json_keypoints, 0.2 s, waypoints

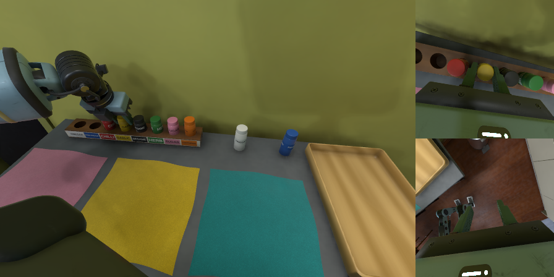R 365 -436 159, 0 0 -100, -1 -100 0, 54. L 501 496 64, 39 16 -91, 38 -92 0, 33. Base. Head 29 43. Camera 214 39 423, 64 35 -68, 48 -88 0
{"right": {"points": [365.8, -435.8, 278.7, 365.7, -398.7, 158.8, 365.2, -472.6, 158.7]}, "left": {"points": [454.4, 476.4, 172.9, 511.4, 471.3, 64.1, 491.0, 520.2, 64.0]}, "base": [0.0, 0.0, 0.000], "head": [0.498, 0.751]}

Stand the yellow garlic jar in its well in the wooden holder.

{"right": {"points": [366.1, -435.7, 278.5, 366.0, -398.5, 158.6, 365.5, -472.5, 158.5]}, "left": {"points": [454.8, 476.5, 173.1, 510.3, 473.9, 64.1, 492.1, 517.6, 64.1]}, "base": [-0.1, 0.1, 0.000]}
